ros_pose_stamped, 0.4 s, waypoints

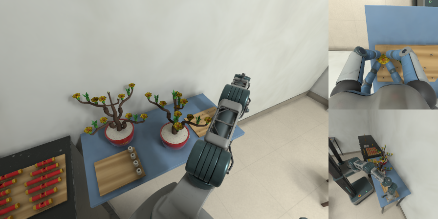R 210 -678 49, 0 0 -100, 89 46 0, 26, tips 0 -22 156, 23 0 157, 0 23 157, -22 0 156. Base. Head -45 44. Camera -2 104 788, 51 -51 -69, -71 -71 0
pose: {position: {x: 0.2095, y: -0.6784, z: 0.0489}, orientation: {x: -0.519, y: -0.855, z: 0.000, w: 0.001}}
gripper: {position: 0.0260}
thumb: {thumb_x: 0.0000, thumb_y: -0.0222, thumb_z: 0.1562}
index: {index_x: 0.0226, index_y: 0.0000, index_z: 0.1568}
middle: {middle_x: 0.0000, middle_y: 0.0228, middle_z: 0.1566}
ring: {ring_x: -0.0224, ring_y: 0.0000, ring_z: 0.1564}
base: {forward: 0.0000, left: 0.0000, turn_left: 0.000}
head: {pan: -0.787, tilt: 0.767}

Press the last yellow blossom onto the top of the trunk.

pose: {position: {x: 0.2289, y: -0.6487, z: 0.1092}, orientation: {x: -0.494, y: -0.870, z: -0.002, w: 0.000}}
gripper: {position: 0.0113}
thumb: {thumb_x: 0.0000, thumb_y: -0.0194, thumb_z: 0.1554}
index: {index_x: 0.0153, index_y: 0.0000, index_z: 0.1539}
middle: {middle_x: 0.0000, middle_y: 0.0162, middle_z: 0.1538}
ring: {ring_x: -0.0166, ring_y: 0.0000, ring_z: 0.1536}
